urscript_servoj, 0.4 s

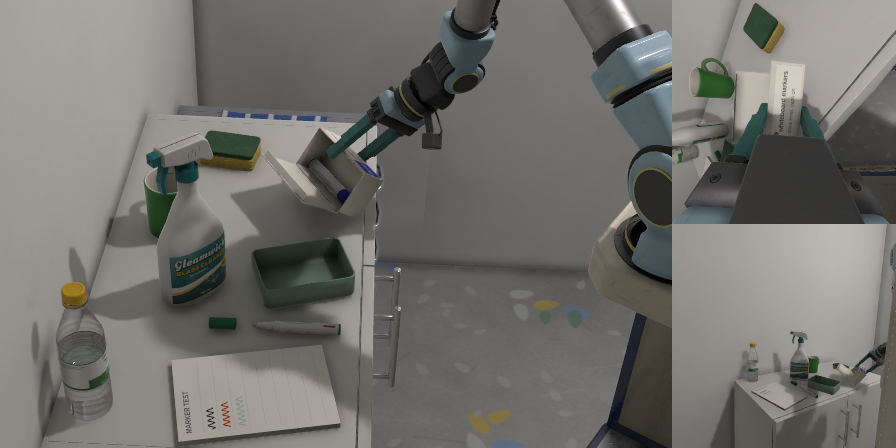R joints 110 49 -6 112 -77 -38 92, 35 -704 80, 34 -57 -75, -74 34 -59, 45. Torso joints 734. Camera 1284 134 1109, -65 -45 -61, -58 81 3
servoj([1.9244, 0.8605, -0.1128, 1.9610, -1.3399, -0.6708, 1.6019])
rq_move(111)
set_torso([0.734])

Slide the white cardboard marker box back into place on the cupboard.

servoj([1.9496, 0.9285, -0.0997, 2.0591, -1.0150, -0.9082, 1.4834])
rq_move(119)
set_torso([0.733])
